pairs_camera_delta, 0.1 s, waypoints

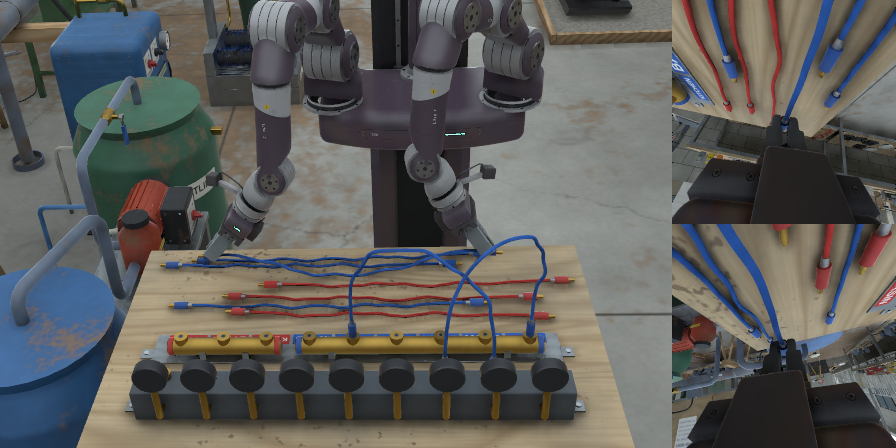R -245 54 1726, -59 65 48, -11 53 -84, 11. L 292 44 1687, 59 72 37, 8 -51 86, 11. Base. Camera 1084, -5 -82 -57

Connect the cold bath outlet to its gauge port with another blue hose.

R: position x=+7 y=-3 z=-12 rotation rx=-1.3 ry=+3.6 rz=-2.1 grip=-11 | L: position x=+4 y=-3 z=-13 rotation rx=-0.9 ry=-3.4 rz=+2.0 grip=-11 | base forward=+0 left=+0 turn_left=+0.0
